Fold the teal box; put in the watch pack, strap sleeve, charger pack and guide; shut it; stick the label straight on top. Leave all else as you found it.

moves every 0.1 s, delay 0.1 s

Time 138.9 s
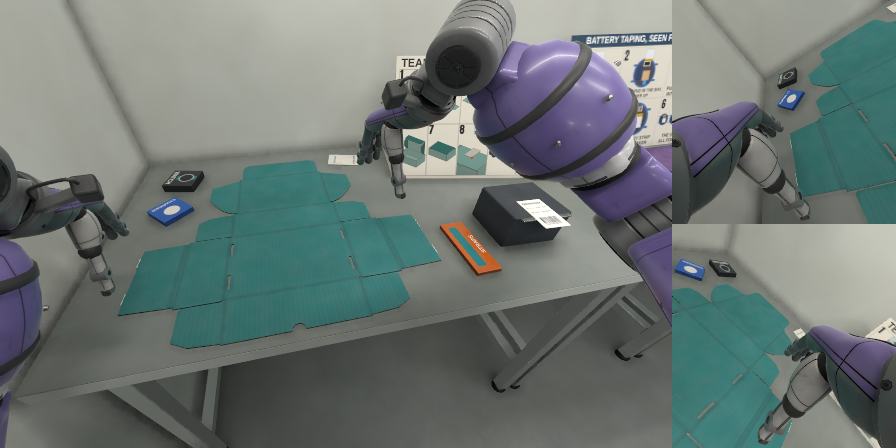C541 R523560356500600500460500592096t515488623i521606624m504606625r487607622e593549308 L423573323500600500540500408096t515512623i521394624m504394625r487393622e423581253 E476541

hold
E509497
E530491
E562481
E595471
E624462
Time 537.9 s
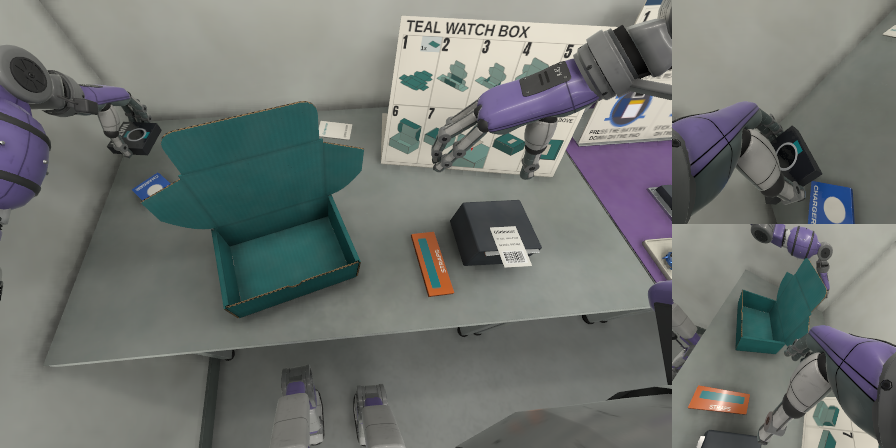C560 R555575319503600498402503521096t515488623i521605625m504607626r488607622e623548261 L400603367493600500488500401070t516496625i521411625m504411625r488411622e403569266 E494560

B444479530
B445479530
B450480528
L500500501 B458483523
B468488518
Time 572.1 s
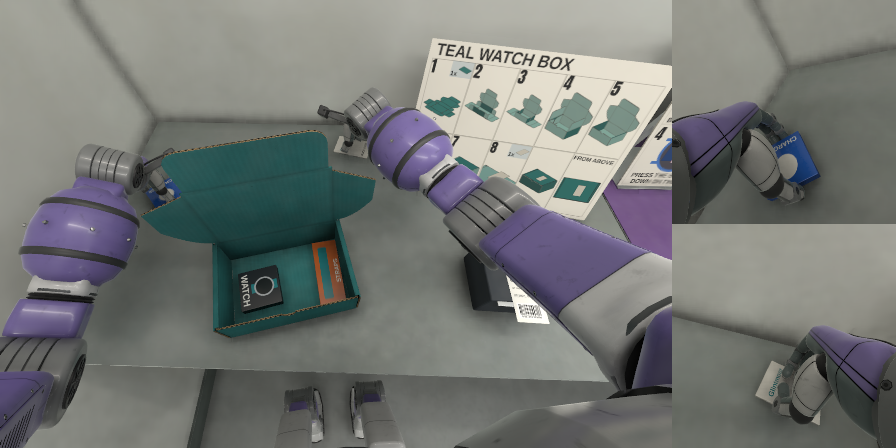C560 R511632390476597507528500596001t517533607i519554608m506544574r490540566e554578298 L404631353505600507567502426066t515495624i524414625m507414625r490459559e415590255 E494560

Rt500504500
Rt500504500 Lt500486500i500506500m499506500r500499499
R499500501t500504500 Lt500482499i500508500m499508499
Rt500505500 Lt500481499r500499499
R500499500t500505499 Li500508500r500499499
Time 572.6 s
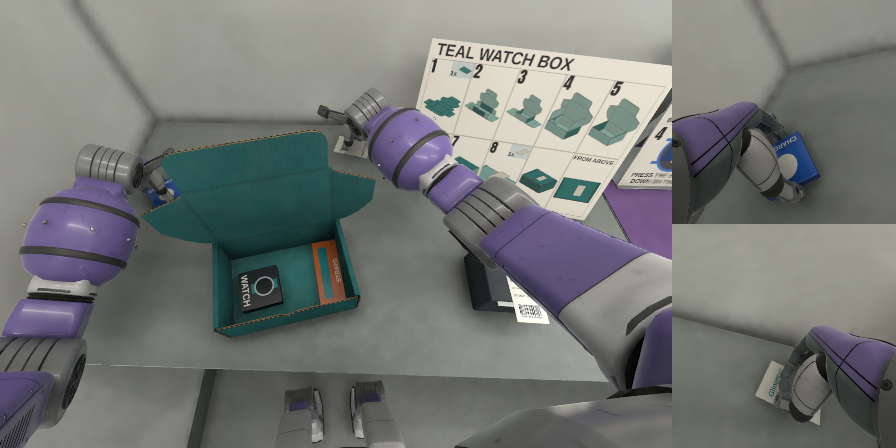C560 R511632390476597507528500596000t518538607i519552608m506544574r490540566e554578298 L404631353505600507567502425065t515495624i524414625m506414625r490458557e415590255 E494560

R500498500t500502498i500497498r500500499 L499499500m500508499
Rt501504496i501494496m500500497r500500497 L500496500
R500499500t501507495i502491495 L500489500
R500499500t501508495i502492495m500500497r500500497 L500483500
R501499500m500500497r500500497 L499481501
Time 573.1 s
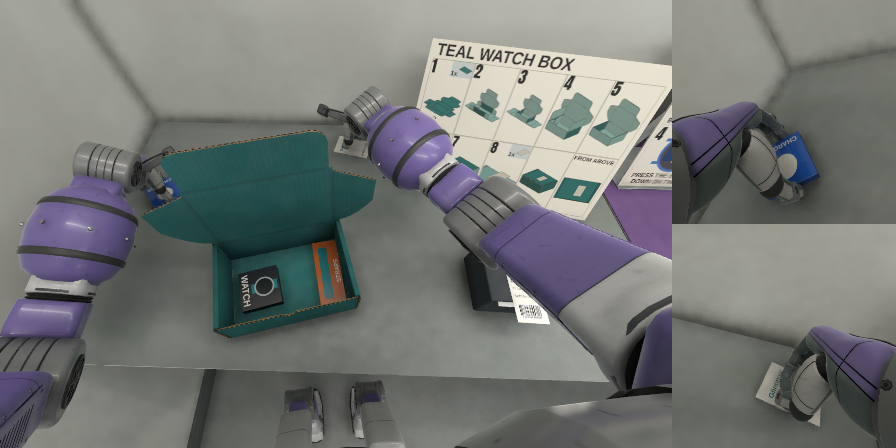C560 R511632390476597507528500596000t518540606i519550607m507544572r490540564e554578298 L404628353505600507567502426065t514494624i524414625m507414625r490457556e414589255 E494560

R500499500m500500497r500500497 L499482502
R500499500m500500497r500500497 L499482501500503500500
Rm500500497r500500497 L499484500500508500500
R500499500m500500497 L498485500500511500500
R500499500m500500497r500501497 L498485500500512500500
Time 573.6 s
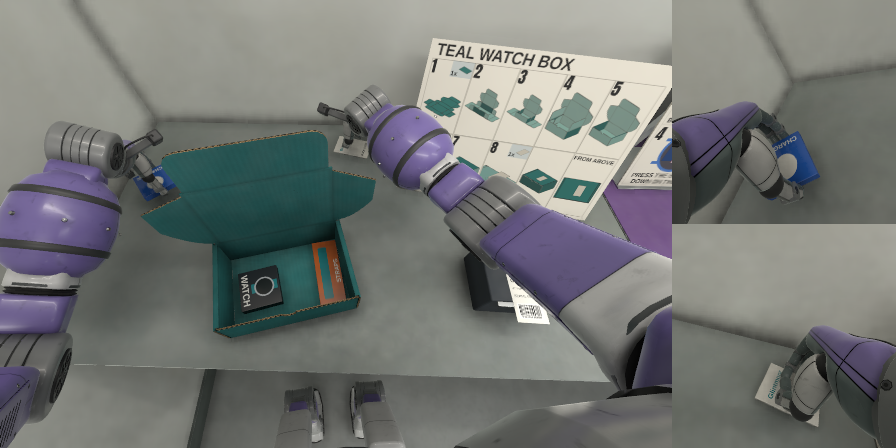C560 R511631390476597507528500596000t518540606i519550607m507544568r490540560e554578298 L403620353505600507563502422065t514494624i524414625m507414625r490457556e411587256 E494560

R500499500m500500497 L499486500500511500500
R500499500 L499486500500511500500
R500499500m500501498r500501499 L498485500500512500500
R500499500r500501499 L498485500500512500500t502482499i499509500m499509499
R500499500m500501499r500501499 L498486500500512499500
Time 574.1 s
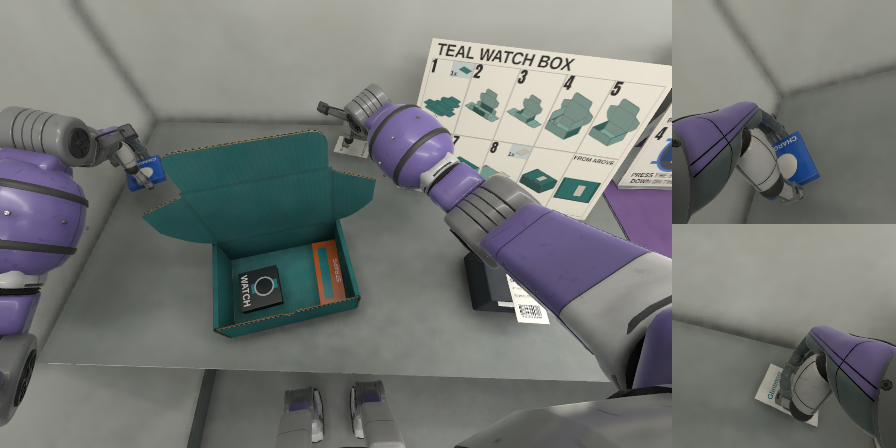C560 R511630390476597507528500596000t518540606i519550607m507544564r490542557e554578298 L402611353506600506542503409065t514494624i524414625m507414625r490457556e404582255 E494560

Rr500501499 L498486500500512499500
R500499500 L498485500500512500500
L498485500500511500500
R500499500 L498489500500508500500
L499495499
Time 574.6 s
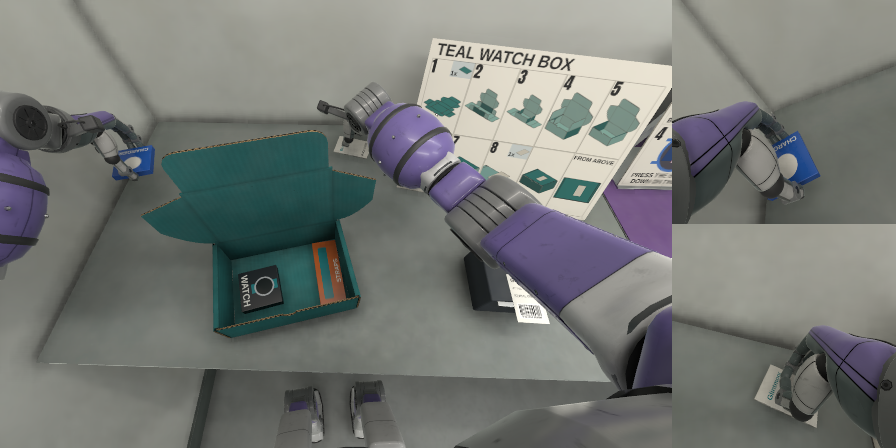C560 R511630390476597507528500596000t518540606i519550607m507545563r490543555e555578298 L402604353508600505524503403065t515494624i524414626m506414625r490457556e400577255 E494560

hold
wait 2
Rt501507497i501495499
Rt501498508i498508512m500500502r500500501
Rt500477518i496532519m500499505r500499504
Rt497457517i496549515m500500506r500499505
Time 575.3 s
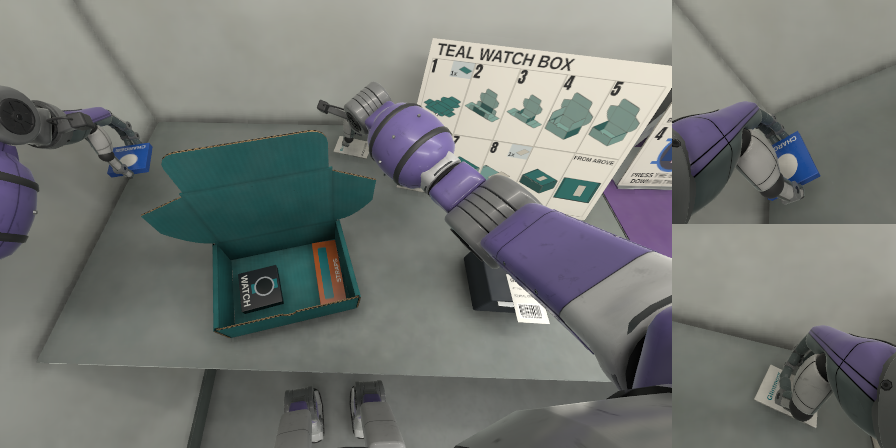C560 R511630390476597507528500596000t518539610i519554615m507545564r490543556e555578298 L402603353508600504521503402065t515494624i524414626m506414625r490457556e399577255 E494560

Rt498453509i498546504m500498508r500497507
Rt499470501m499499507r500498507 Lt500482499m500508499
Rt500486498r500499505
Rt499494498r500500503
Rt499497499
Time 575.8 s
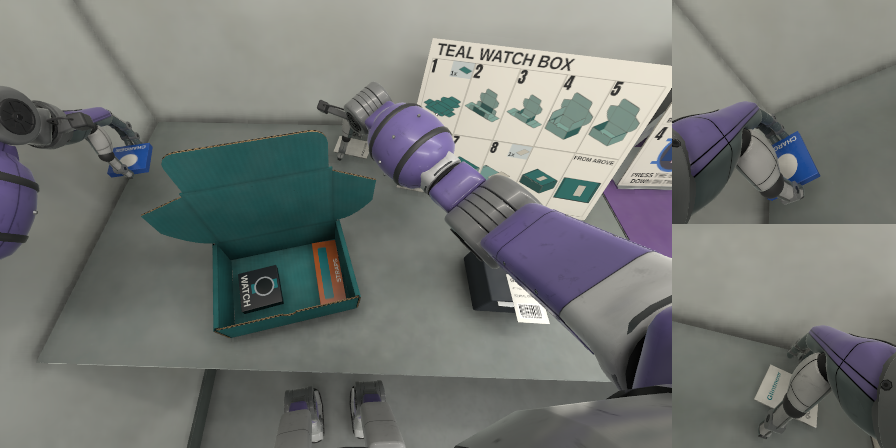C560 R511630390476597507528500596068t516491624i516605624m506543574r490540565e555578298 L402603353508600504521503402065t515494624i524414626m506414625r490457556e399577255 E494560

hold
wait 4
R500501500t500510502i500489502
R500502501t500515502i500483502
Rt500516501
R500501501t500503501i500497501
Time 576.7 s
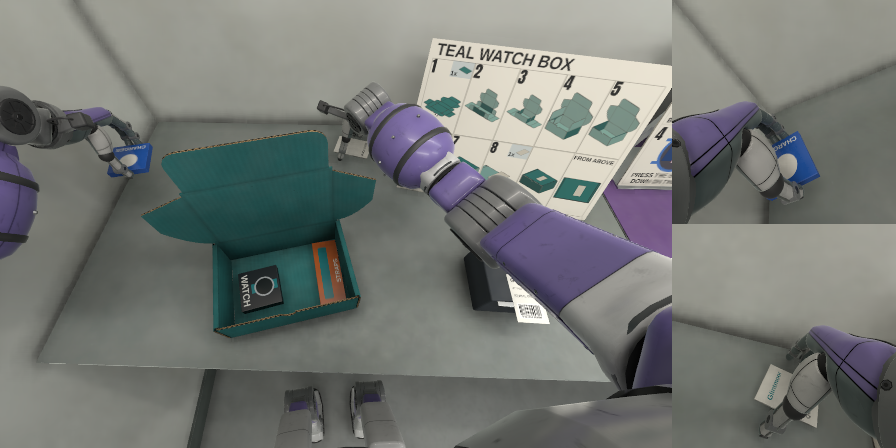C560 R511630390476597507528500596054t515499625i516592626m506543574r490540566e554578299 L402603353508600504521503402065t515494624i524414626m506414625r490457556e399577255 E494560

R500501500500501499500t500506500i500494500m501500497r500500497
R500501500t500502500i500498500m501500500r500500501
Rt500501500i500499500r500500501
Rt500505500i500495500m500500499r500501499
Rt500500499i500501499m499500501r500501500
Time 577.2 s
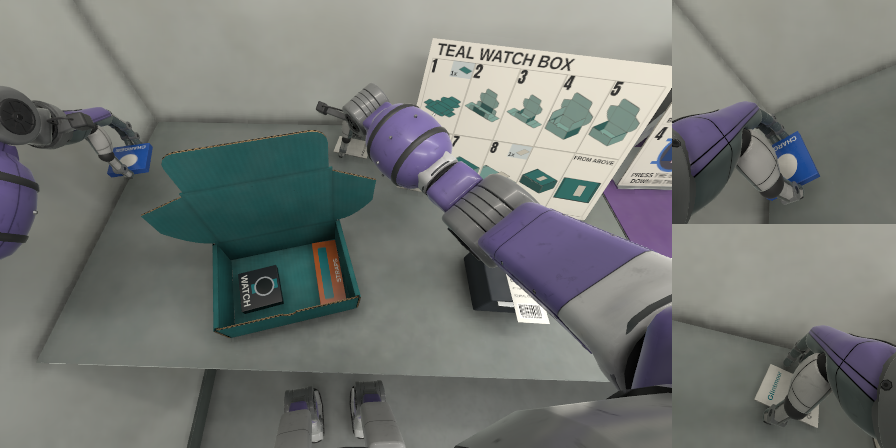C560 R511631391477597507529500596045t515505625i516588626m507543573r490540566e554578299 L402603353508600504521503402065t515494624i524414626m506414625r490457556e399577255 E494560

Ri500498500m499500500r500500499
Rt500496499i500504499m500500502r500499501
Rt499499500
R501501500r500500501
R500503500t500501500
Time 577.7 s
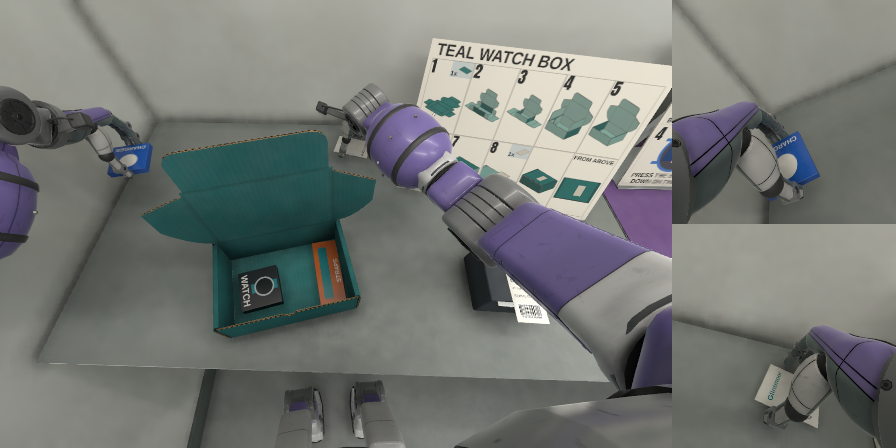C560 R511631391477597507529500596046t515504624i516588625m506543574r490540566e554578299 L402603353508600504521503402065t515494624i524414626m506414625r490457556e399577255 E494560

R500505500
R499505500
R499504500
hold
hold
